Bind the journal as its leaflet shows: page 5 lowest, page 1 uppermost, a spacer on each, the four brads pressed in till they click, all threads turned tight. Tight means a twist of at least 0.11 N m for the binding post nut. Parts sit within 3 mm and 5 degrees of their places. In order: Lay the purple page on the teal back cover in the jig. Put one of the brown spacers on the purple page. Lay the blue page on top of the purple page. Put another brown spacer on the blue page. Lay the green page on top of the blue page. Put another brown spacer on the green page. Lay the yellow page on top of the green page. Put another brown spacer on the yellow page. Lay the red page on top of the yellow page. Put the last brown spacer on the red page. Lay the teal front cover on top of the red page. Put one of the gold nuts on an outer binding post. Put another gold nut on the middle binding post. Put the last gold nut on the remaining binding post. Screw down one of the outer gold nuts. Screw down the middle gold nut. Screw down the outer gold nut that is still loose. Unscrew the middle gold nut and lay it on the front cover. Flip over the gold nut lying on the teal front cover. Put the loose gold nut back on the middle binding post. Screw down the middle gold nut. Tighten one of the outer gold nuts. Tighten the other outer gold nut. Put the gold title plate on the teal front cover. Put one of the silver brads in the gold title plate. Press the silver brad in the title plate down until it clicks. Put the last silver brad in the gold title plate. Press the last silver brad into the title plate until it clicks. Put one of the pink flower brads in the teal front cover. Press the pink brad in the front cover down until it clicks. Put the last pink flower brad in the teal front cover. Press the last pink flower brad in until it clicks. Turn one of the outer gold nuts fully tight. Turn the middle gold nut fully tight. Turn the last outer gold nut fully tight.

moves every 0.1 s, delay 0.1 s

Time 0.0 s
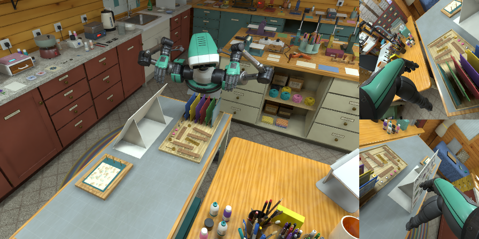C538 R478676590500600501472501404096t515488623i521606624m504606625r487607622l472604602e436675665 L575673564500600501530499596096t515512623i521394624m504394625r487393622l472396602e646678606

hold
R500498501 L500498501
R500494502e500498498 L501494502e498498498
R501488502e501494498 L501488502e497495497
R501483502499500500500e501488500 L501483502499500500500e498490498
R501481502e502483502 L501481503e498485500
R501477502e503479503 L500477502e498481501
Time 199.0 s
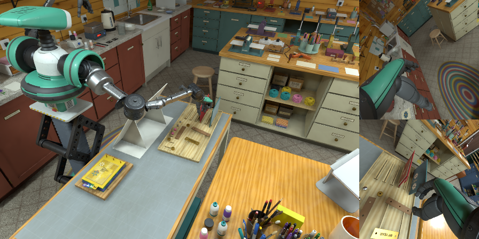C538 R534698531502600496562502579031t515524625i523570625m506570625r490540566l479539560e450650467 L345598663500600500456500410096t515512623i521394624m504394625r487393622l472396602e277610624

R491463500488500497500
R500486499487494499500t500499500
R508518499492492502500
R512543499500494503500
R511557498506497503500e502502504
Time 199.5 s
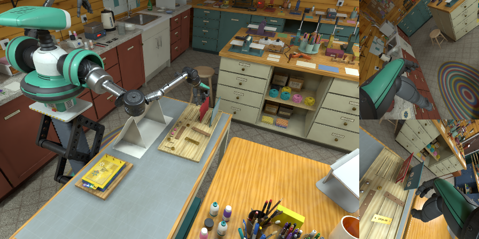C538 R531684531506598479560513579039t515520625i523574625m506574625r490540566l479539560e452644467 L345598663500600500456500410096t515512623i521394624m504394625r487393622l472396602e277610624

R509559498508499503500
R507559498509500502500
R506559499510501501500
R505560500510502501500
R505557500510502502500
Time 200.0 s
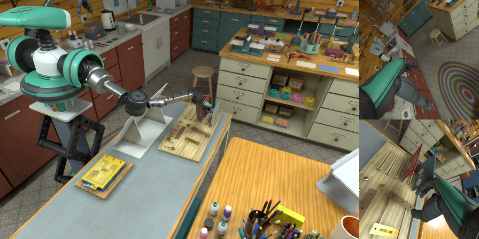C538 R535713530502600491557507582039t515520625i523574625m506574625r490540566l479539560e453648471 L345598663500600500456500410096t515512623i521394624m504394625r487393622l472396602e277610624

R503538501507502501500
R501517501
R500503501
hold
hold
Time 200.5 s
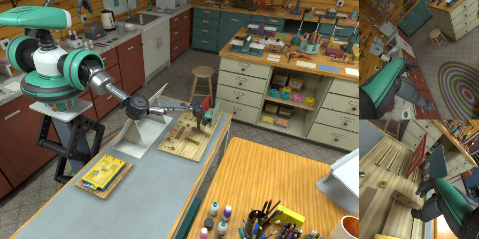C538 R536728531500600500559500580039t515520625i523574625m506574625r490540566l479539560e451657476 L345598663500600500456500410096t515512623i521394624m504394625r487393622l472396602e277610624

hold
hold
R502502499
hold
R502501499
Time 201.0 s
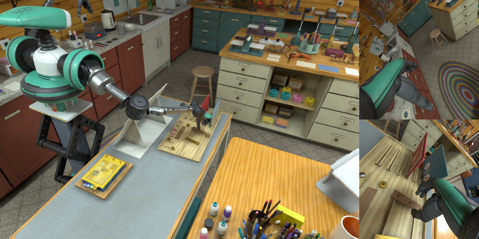C538 R536728531500600500559500580039t515520625i523574625m506574625r490540566l479539560e451657476 L345598663500600500456500410096t515512623i521394624m504394625r487393622l472396602e277610624

R501501500
hold
hold
Re502494498
Re505488497
Re507482496
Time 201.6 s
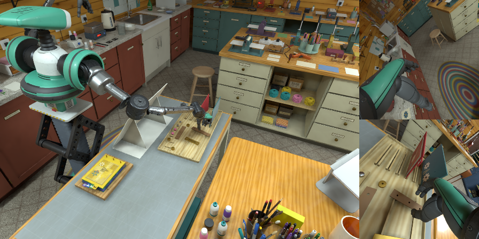C538 R536728531500600500560500580039t515520625i523574625m506574625r490540566l479539560e452657476 L345598663500600500456500410096t515512623i521394624m504394625r487393622l472396602e277610624

Re508480497
Re508483499
hold
hold
hold
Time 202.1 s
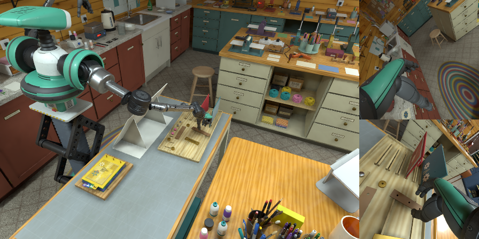C538 R536728531500600500559500580039t515520625i523574625m506574625r490540566l479539560e455650476 L345598663500600500456500410096t515512623i521394624m504394625r487393622l472396602e277610624

R500512502
R499522504
R499525504
R500520503
R500516501
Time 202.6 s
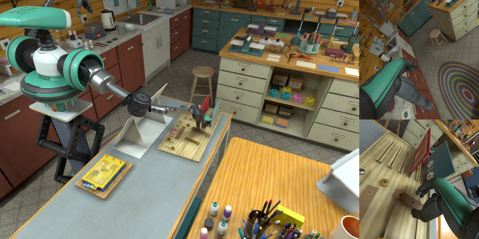C538 R536734532500600500560500580039t515520625i523574625m506574625r490540566l479539560e454655479 L345598663500600500456500410096t515512623i521394624m504394625r487393622l472396602e277610624

R500513501
R500508500
hold
hold
Rt500503500i500497500m500497500
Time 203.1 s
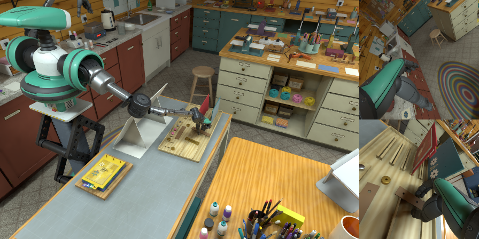C538 R536739532500600500560500580039t515520625i523574625m506574625r490540566l479539560e453658482 L345598663500600500456500410096t515512623i521394624m504394625r487393622l472396602e277610624

Rt500506500i500495500m500495500
Rm500495500
Rt500506500i500495500m500495500
Rt500506500i500495500m500495500
R501504500t500506500i500495500m500495500
Rt500507500i500494500m500495500
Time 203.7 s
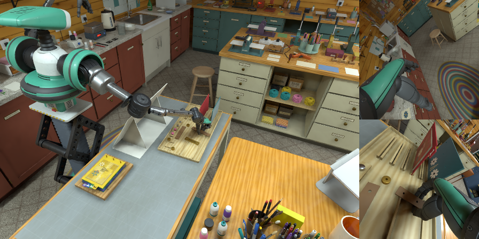C538 R536739532500600500560500580027t515525625i523568626m506567625r490540566l479539560e453658481 L345598663500600500456500410096t515512623i521394624m504394625r487393622l472396602e277610624

Rt500508499i500495500m500495500
Rt500505499i500499500m500499500
Rt501509498i500498499m500497499r500500499l500500499
Rt501514496i499496498m500496497r500500497l500500497
Rt501516496i499495498m500495497
Rr500500497l501500497
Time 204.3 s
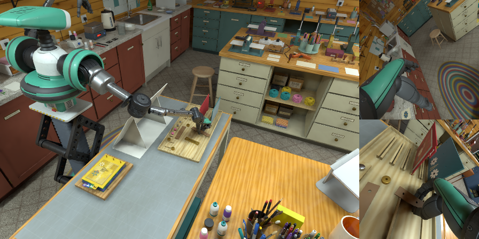C538 R536739532500600500559500580022t515527625i523564625m507563625r490540564l479539558e453658482 L345598663500600500456500410096t515512623i521394624m504394625r487393622l472396602e277610624

Ri499493498m499493498r500500497
Rl501501498
Rr500500497l500500498
hold
Rr500501497l500500498
R501500500
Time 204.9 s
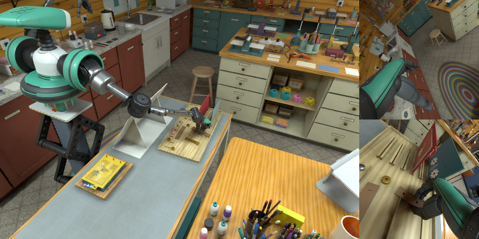C538 R536739532500600500559500580022t515527625i523564625m506563625r490540560l479539554e453658482 L345598663500600500456500410096t515512623i521394624m504394625r487393622l472396602e277610624

R501494500
R501483500r500501498l500501498e504480486
R500470500
R496463500
R491462501r499501499l500501499e498470476
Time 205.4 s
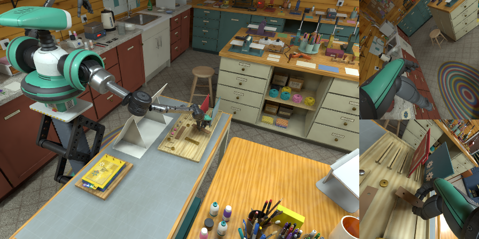C538 R536730532500600500560500580021t515527625i523564625m506563625r490542557l478541551e455652477 L345598663500600500456500410096t515512623i521394624m504394625r487393622l472396602e277610624

R486465501499500501500e491485476
R483463500e483497473
R479458499e480501472
R472459499501500500500e475510472
R465465500e472518475
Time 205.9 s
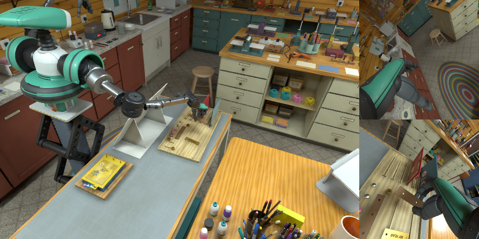C538 R527710532500600499560501580021t515527625i523564625m506563625r490542556l478542551e450645465 L345598663500600500456500410096t515512623i521394624m504394625r487393622l472396602e277610624

R472478499e478517484
R486491499e490509494
hold
hold
hold
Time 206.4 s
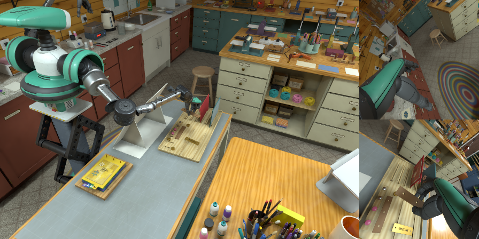C538 R518701531500600500560500580021t515527625i523564625m506563625r490542556l478542551e441650457 L345598663500600500456500410096t515512623i521394624m504394625r487393622l472396602e277610624

hold
hold
R498501501
hold
hold
hold
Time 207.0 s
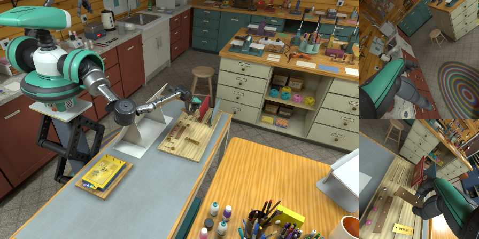C538 R518702532500600500560500580021t515527625i523564625m506563625r490542556l478542551e441651457 L345598663500600500456500410096t515512623i521394624m504394625r487393622l472396602e277610624

B501501498
B505505490
B511513476
B518521460
B525528447
R498500504 B531533436
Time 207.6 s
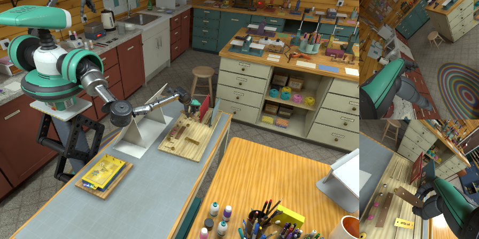C538 R516702526500600500564500577021t515527625i523564625m506563625r490542556l478542551e435651457 L352597666499600500450500413096t515512623i521394624m504394625r487393622l472396602e280610633

B535537427
B537539422
B537540421
B536538423
B534535429
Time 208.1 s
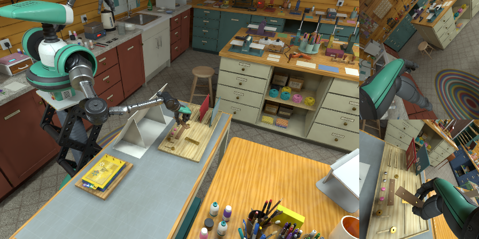C538 R503702507500600500581500558021t515527625i523564625m506563625r490542556l478542551e408651460 L378598685500600500431500428096t515512623i521394624m504394625r487393622l472396602e301610668

B530531438
B523526450
B516519463
B509511480
hold
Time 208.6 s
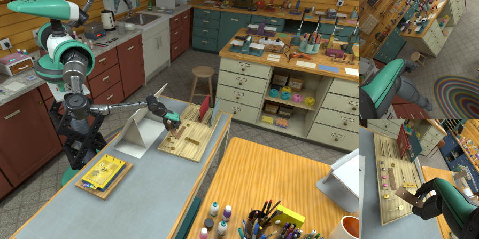C538 R490702494500600500591500541021t515527625i523564625m506563625r490542556l478542551e386651466 L403598694499600500417499444096t515512623i521394624m504394625r487393622l472396602e324610692

hold
hold
hold
hold
hold
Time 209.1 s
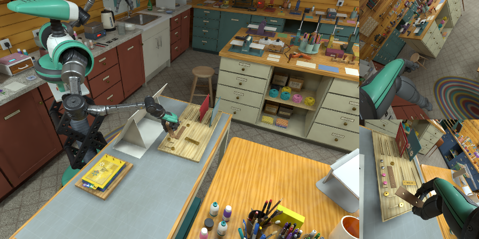C538 R489702492500600500592500540021t515527625i523564625m506563625r490542556l478542551e385651467 L404597692500600500417500444096t515512623i521394624m504394625r487393622l472396602e326610693

hold
hold
hold
R485498485501495502500
R470495471502490504500
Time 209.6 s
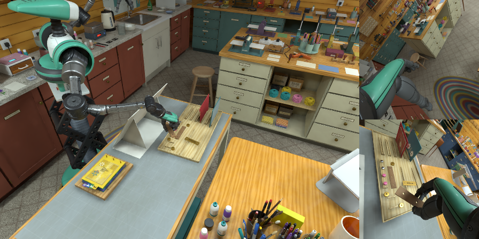C538 R489702493500600500592500540021t515527625i523564625m506563625r490542556l478542551e385651467 L404598693500600500417500444096t515512623i521394624m504394625r487393622l472396602e326610693

R461496462502487505500e475516502
R460498462503486505500
R458501463503487505500
R457503465503487504500
R455505468503487503500e479509503
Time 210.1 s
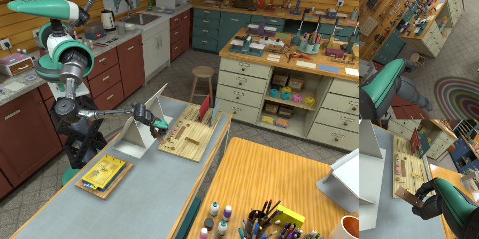C538 R472700476493600503582504557021t515527625i523564625m506563625r490542556l478542551e375656467 L404598693500600500417500444096t515512623i521394624m504394625r487393622l472396602e326610693

R453507472503487502500e479513506
R450510478502487501500
R448514485501486499500
R447517492501486498500
R448520498500486497500
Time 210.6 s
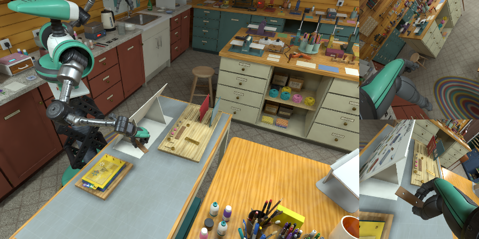C538 R448703463491600504567503574021t515527625i523564625m506563625r489542556l478542551e362662470 L404598693500600500417500444096t515512623i521394624m504394625r487393622l472396602e326610693

R449523504499487496500e464516519
R451526509499487496500e464518524
R453529512499487496500
R458529512498488496500
R473521508
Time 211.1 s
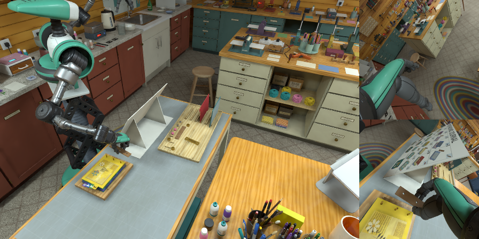C538 R423714465498600501549500587021t515527625i523564625m506563625r490542556l478542551e343669479 L404598693500600500417500444096t515512623i521394624m504394625r487393622l472396602e326610693

R489509504500497499500
R499502501500499500500
hold
hold
R498502492499500500500
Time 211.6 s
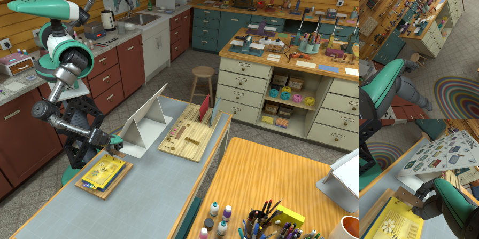C538 R416720467500600500543500591021t515527625i523564625m506563625r490542556l478542551e337669483 L404598693500600500417500444096t515512623i521394624m504394625r487393622l472396602e326610693

R495504487498500499500
R495506487
R497507493499500499500
hold
R500503500
